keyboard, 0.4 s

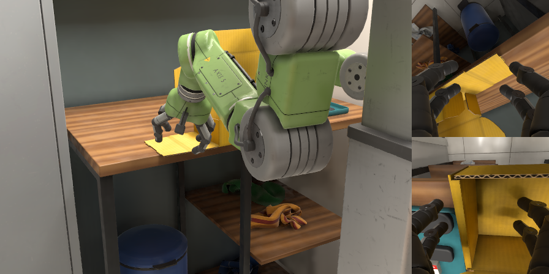R 179 342 1223, 6 99 12, -88 11 -47, 99, tips 19 -57 147, 18 58 147, -18 57 147, -18 -57 147. L -58 332 995, -19 82 55, -95 -29 12, 68, tips 19 46 147, 18 -38 147, -18 -37 147, -18 37 147. Base. Camera 1183, 0 32 95, 100 1 0

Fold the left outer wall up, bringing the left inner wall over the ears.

R> a10 f3 w4 i1 l3 L> a15 f46 s13 i17 q17 l4 x30 thumb 0 -14 0 index 0 8 0 middle 0 9 0 ring 0 -9 0
